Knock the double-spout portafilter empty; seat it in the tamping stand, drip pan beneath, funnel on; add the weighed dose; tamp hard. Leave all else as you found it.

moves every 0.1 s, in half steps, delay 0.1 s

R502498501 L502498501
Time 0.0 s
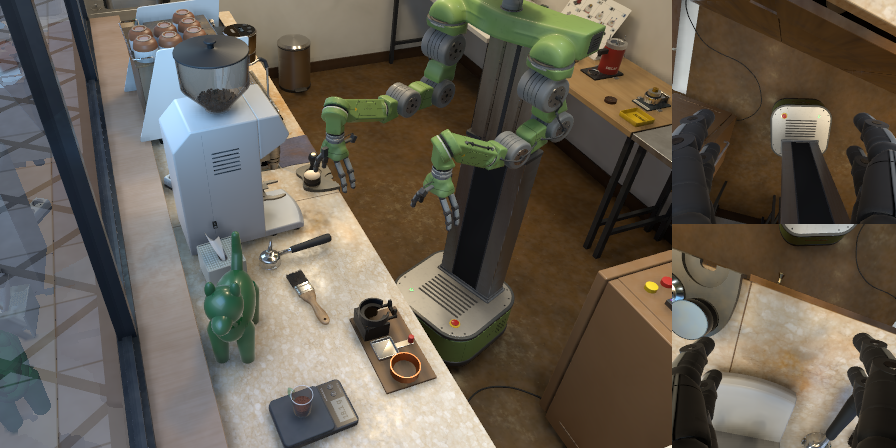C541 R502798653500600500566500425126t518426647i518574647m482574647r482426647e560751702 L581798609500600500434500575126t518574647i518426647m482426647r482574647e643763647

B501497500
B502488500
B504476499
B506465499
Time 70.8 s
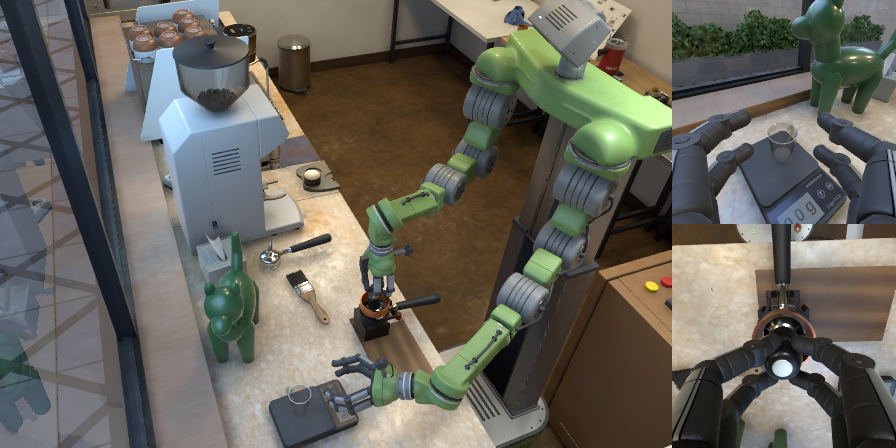C541 R530790518498600500535501406008t521490642i518514645m482511644r482487645e577746576 L503789445406526520521500598062t518539646i518461646m482461646r482539646e613763488

R503520508503500497500
R502476505500500500500e504498506
R499434502497500501500
R500400511
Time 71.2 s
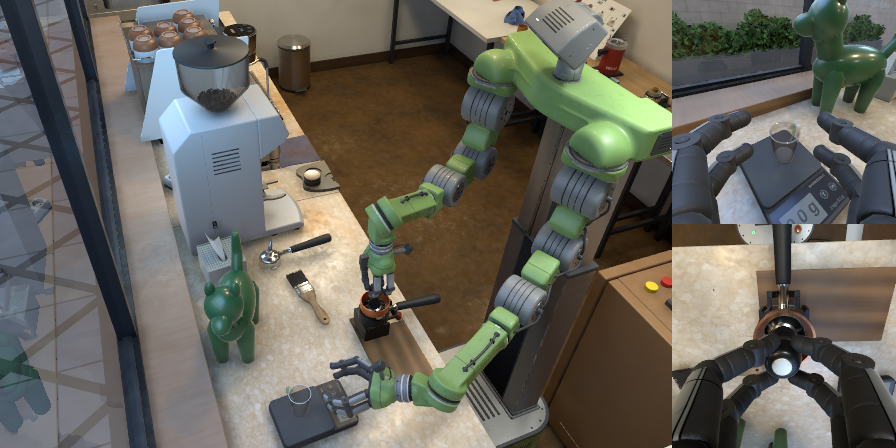C541 R530787518499600500535501407008t522490643i518514645m482511645r482487645e577746577 L502791444406526520521500598062t518539646i518461646m482461646r482539646e613764488

R492418550e500440523 Le500500500
R479454590499500502500e500476545
R463484614499500504500
R454504622499500504500
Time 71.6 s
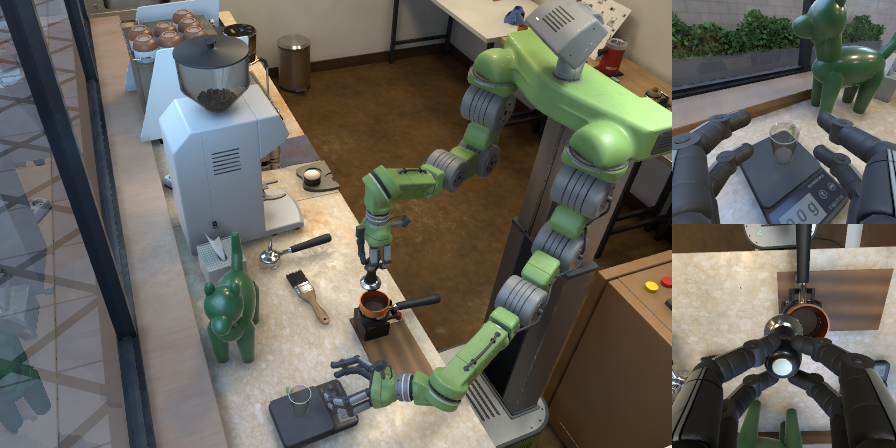C541 R526774531497600499535500406008t522490643i518514645m482511645r482487645e578737582 L503790445406526521521500598062t518539646i518461646m482461646r482539646e614765489

R451514623500500506500
R454518622499500508500e507544554 Le497496497
R459518621499500508500
R460516624499500508500
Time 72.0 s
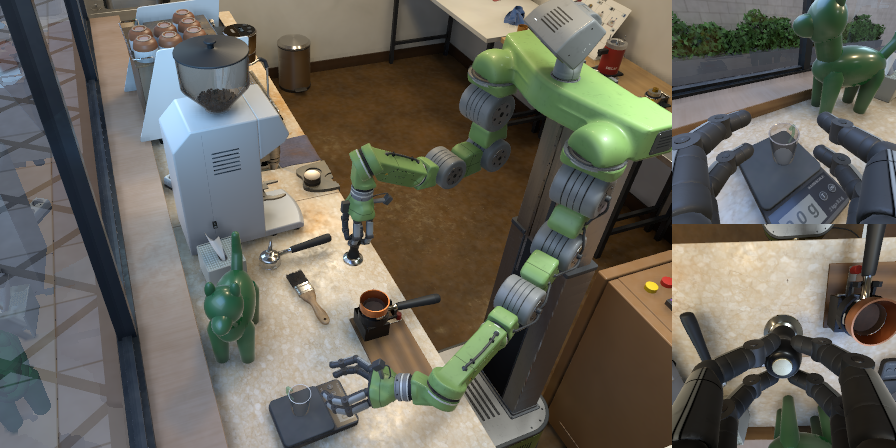C541 R515777557493600497535499407008t522490643i518514645m482511645r482487645e580745595 L502790445406526521521500598062t518539646i518461646m482461646r482539646e614764489

R460516624497500507500
R460518624497500507500
R460518624499500508500
R460516624500502506500
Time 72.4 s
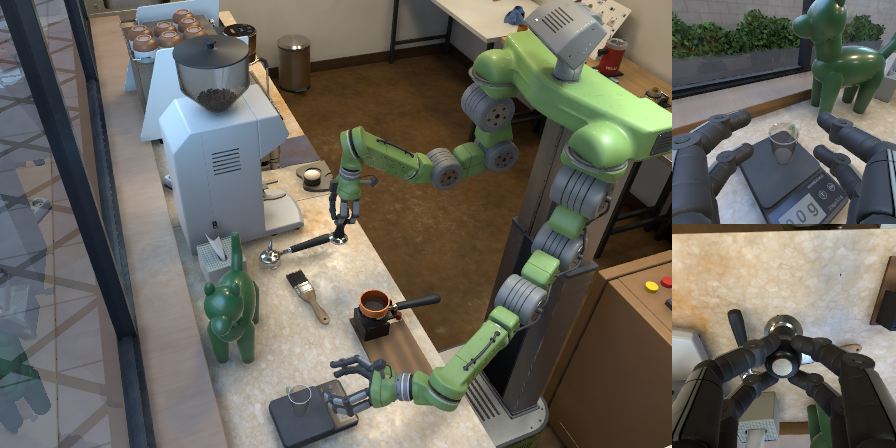C541 R505782587487599494536499407008t522490643i518514645m482511645r482487645e581754607 L502790445406526521521500598062t518539646i518461646m482461646r482539646e614764489

R462514624500502504500e485510533
R463514625500500504500e483504534
R468514625e474508535 Le498500499
R470510625
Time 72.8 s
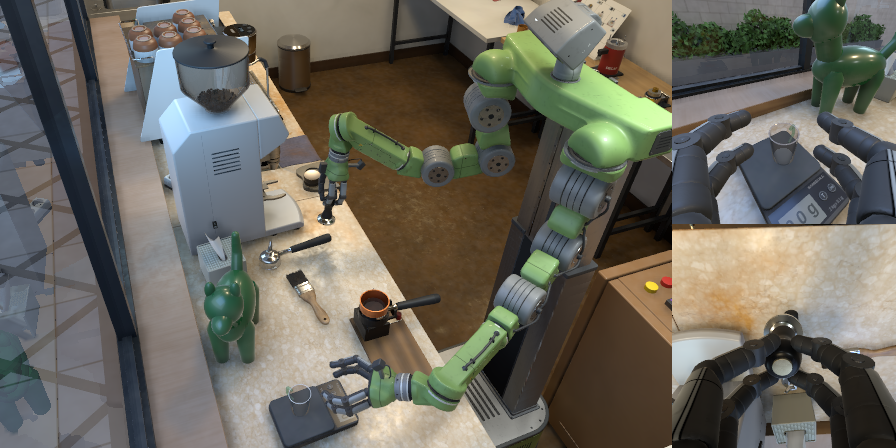C541 R497786610485599493535499406008t522490643i518514645m482511645r482487645e578756613 L502790445406526521521500598062t518539646i518461646m482461646r482539646e614764489

R472510626
R473510627503500499500
R475508628503502497500
R477506628503502497500
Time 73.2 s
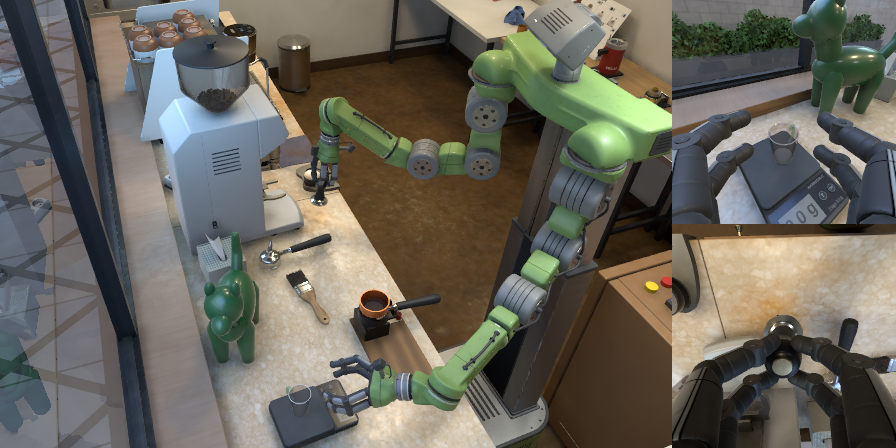C541 R491789638486599493536499407008t522490643i518514645m482511645r482487645e570756622 L502790445406526520521500598062t518539646i518461646m482461646r482539646e614764489

R482506628504500495500
R484504627505500493500
R486502627505500491500
R488502628507500492500
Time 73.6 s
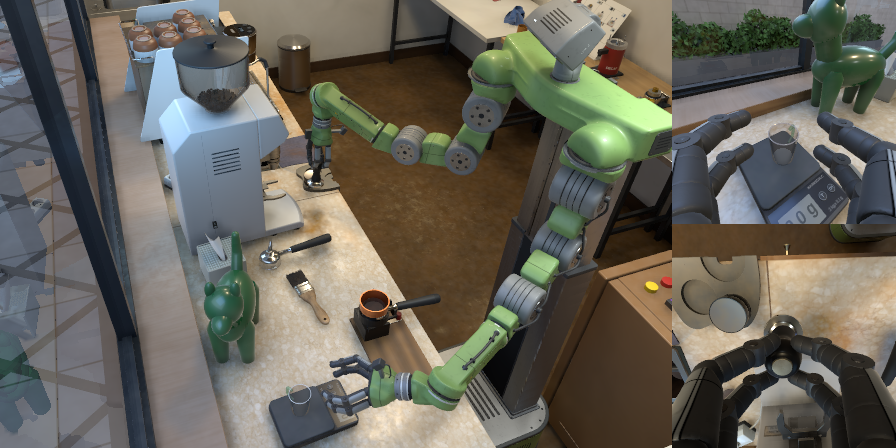C541 R487791666492600495535498406008t522490643i518514645m482511645r482487645e560752635 L502790445406526520521500598062t518539646i518461646m482461646r482539646e614764489

R489502626508500490500
R488504622506500489500
R485510608
R483516585504500500500
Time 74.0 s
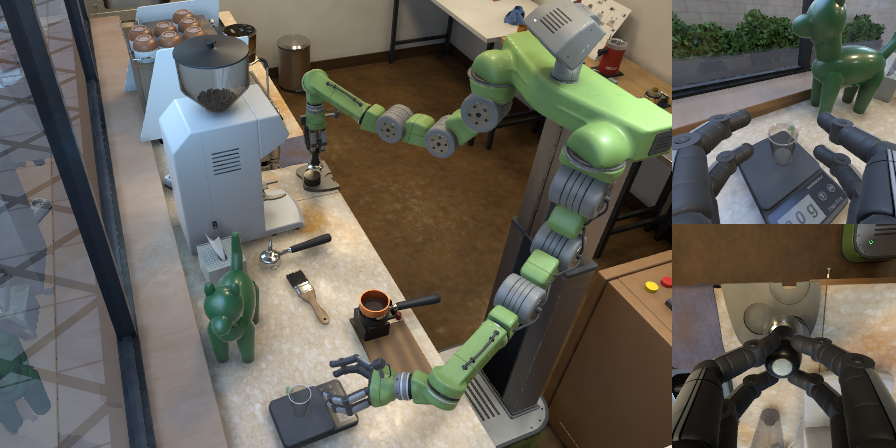C541 R484794693500600498535498407008t522490643i518514645m482511645r482487645e549743650 L502790445406526520521500598062t518539646i518461646m482461646r482539646e614764489

R489508547
hold
R501494496
hold
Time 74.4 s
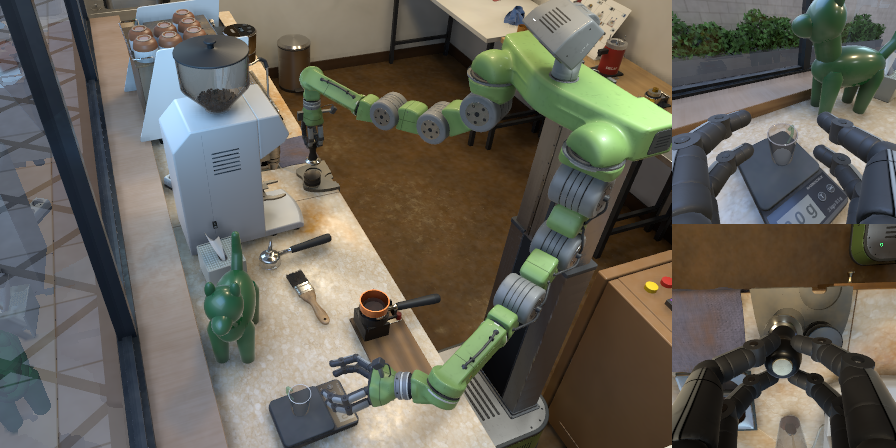C541 R482797702500600499535499407008t522490643i518514645m482511645r482487645e545736658 L502790446406526520521500598062t518539646i518461646m482461646r482539646e614764489

hold
R508500497499502508500
R515510495497502518500
R519526494497500518500
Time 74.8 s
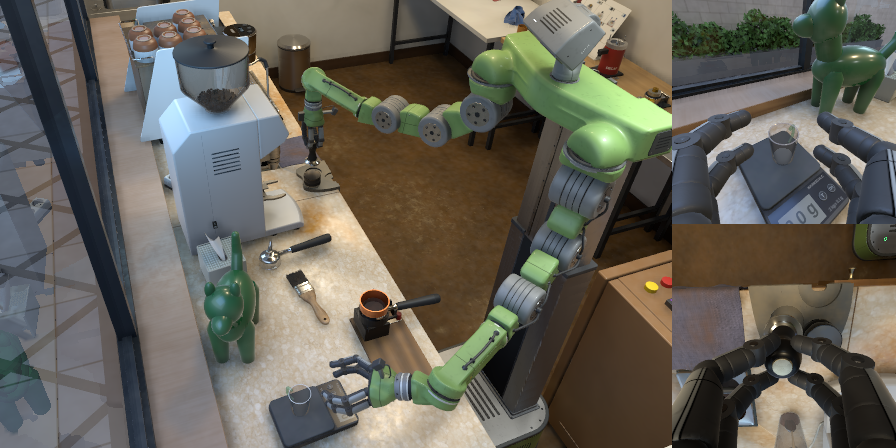C541 R482798701496600499535500406008t522490643i518514645m482511645r482487645e546739657 L502790445406526520521500598062t518539646i518461646m482461646r482539646e614764489

R519536496497500514500
R511534493497500507500
R507524494
R503514497
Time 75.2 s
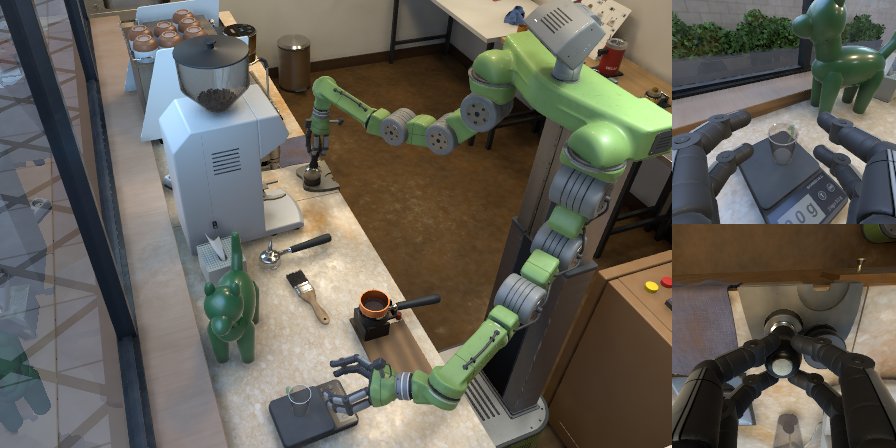C541 R484805701487599497535501406008t522490643i518514645m482511645r482487645e553749655 L502790445406526520521500598062t518539646i518461646m482461646r482539646e614764489

R503512497
R504506500501500498500
R504502500501500496500
R495500496504500489500
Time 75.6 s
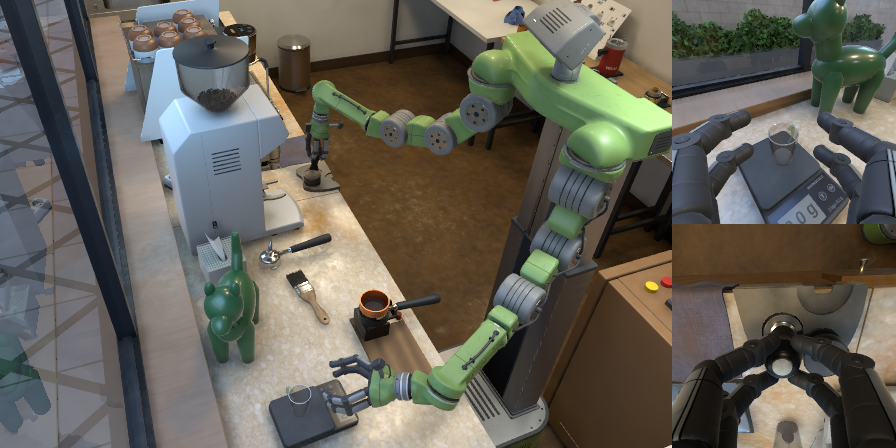C541 R484809700488599497535501406008t522490643i518514645m482511645r482487645e553750655 L502790445406526520521500598062t518539646i518461646m482461646r482539646e614764489

R486502492507500481500
R488500491506500485500
hold
hold
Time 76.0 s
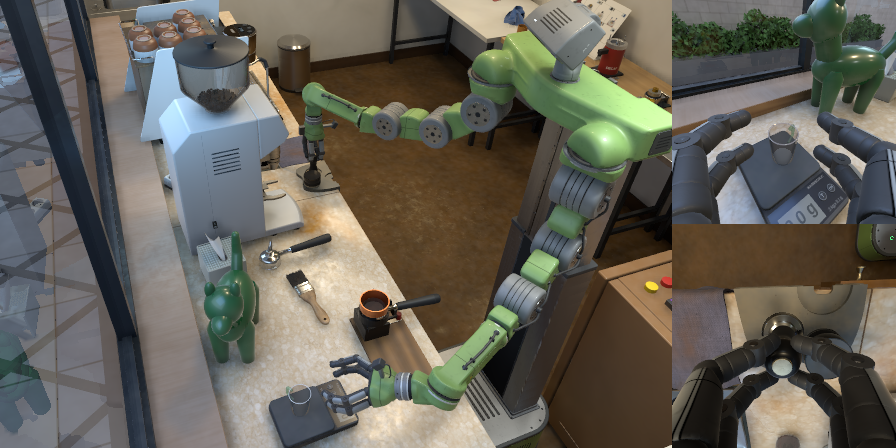C541 R482810700499600500535501406008t522490643i518514645m482511645r482487645e547744655 L502790445406526520521500598062t518539646i518461646m482461646r482539646e614764489

hold
R504498500m500466476r500537475
Rt497514493i500471484m500475485r500528484
Rt498500500i500491496m500495496r500508496
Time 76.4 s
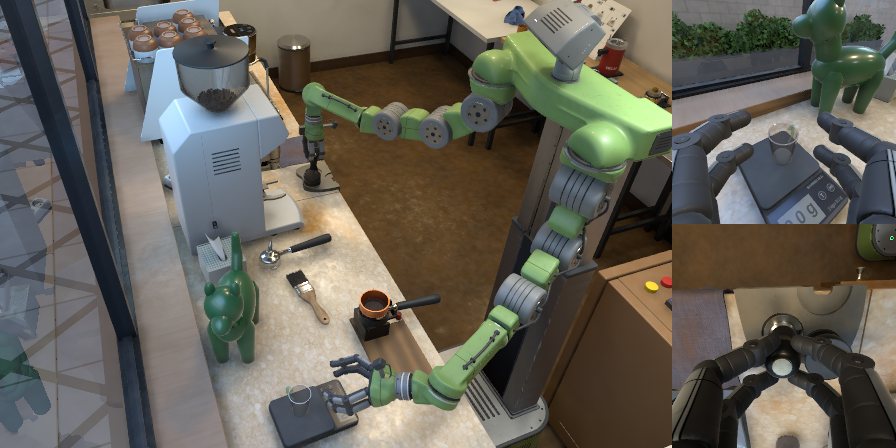C541 R483810700498600500535501406008t522490643i518514645m482511645r482487645e547744655 L502790445406526520521500598062t518539646i518461646m482461646r482539646e614764489

Rt498489503i500507501m500510501r500492501
Rt498487503i500509501m500513501r500490501
Rt498487503i500510501m500514502r500489501
Rt498491502i500507501m500508502r500492501
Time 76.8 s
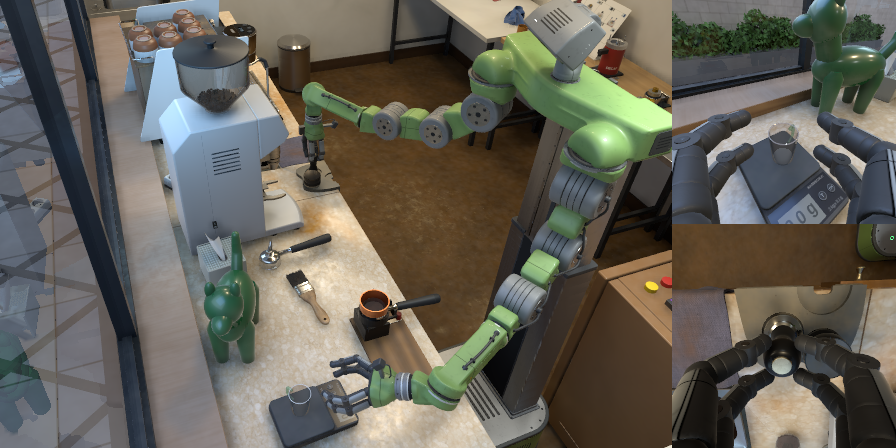C541 R482809700498600500535501406025t520479646i518520646m482519646r482480646e547744655 L502790445406526520521500598062t518539646i518461646m482461646r482539646e614764489

Rt498498501i500502501m500502501r500498501
R504492500t499497500i500504500m500503500r500496500
R505464498t500496500i500506500m500506500r500494500
R503432497i500506500
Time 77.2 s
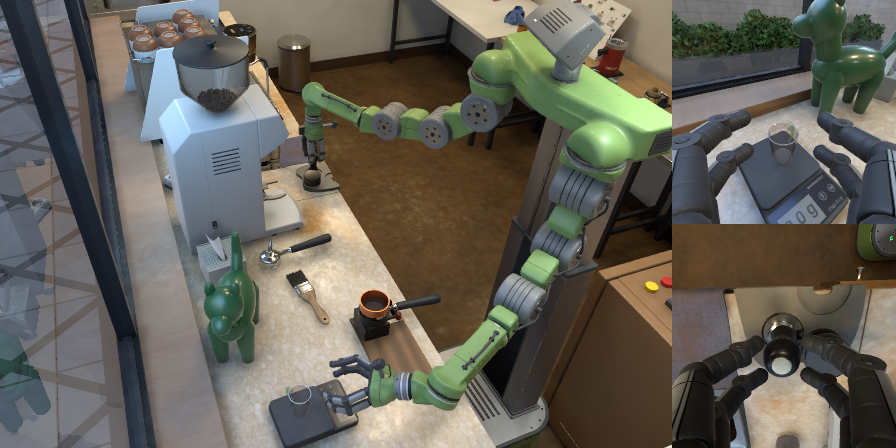C541 R483809700499600500535501406036t518474647i518525647m482525647r482475647e547744655 L502790445406526520521500598062t518539646i518461646m482461646r482539646e614764489

R503418499
R505424498e493476502 Le498498499
R503452499
hold
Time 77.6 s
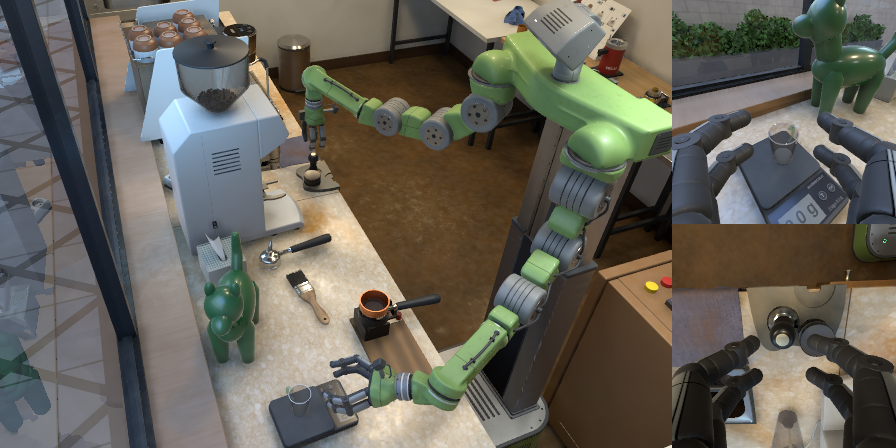C541 R482792700498600501535501406044t519470647i518530647m482530647r482470647e547739655 L502790445406526520521500598062t518539646i518461646m482461646r482539646e614764489

R503498499
hold
hold
hold
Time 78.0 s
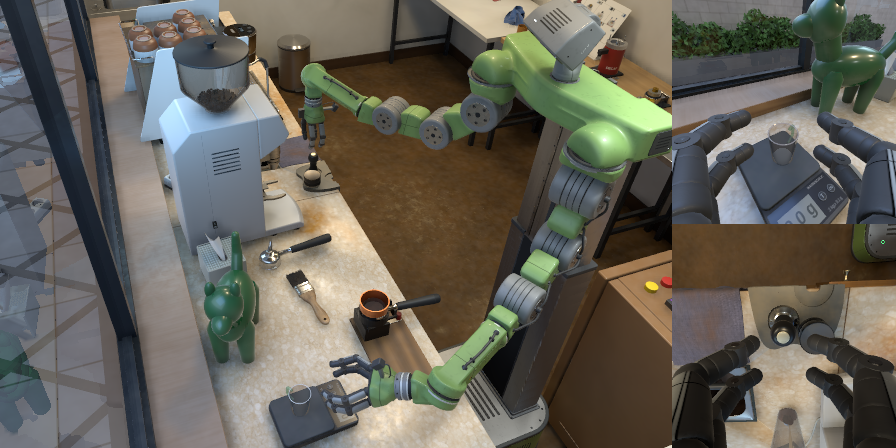C541 R482792700499600500535501406044t519470647i518530647m482530647r482470647e546739655 L502790445406526520521500598062t518539646i518461646m482461646r482539646e614764489

hold
hold
hold
hold
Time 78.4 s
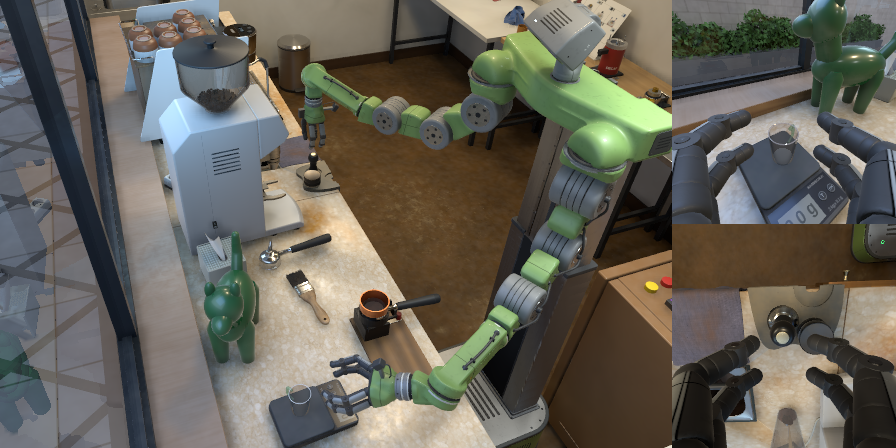C541 R482792700498600500535501406044t519470647i518530647m482530647r482470647e547739655 L502790445406526520521500598062t518539646i518461646m482461646r482539646e614764489

hold
hold
hold
hold
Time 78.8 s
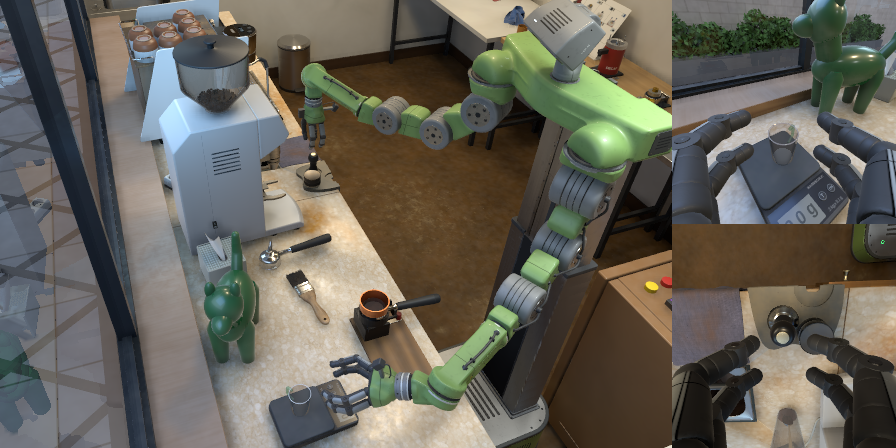C541 R482792700499600500535501406044t519470647i518530647m482530647r482470647e546739655 L502790445406526520521500598062t518539646i518461646m482461646r482539646e614764489

done
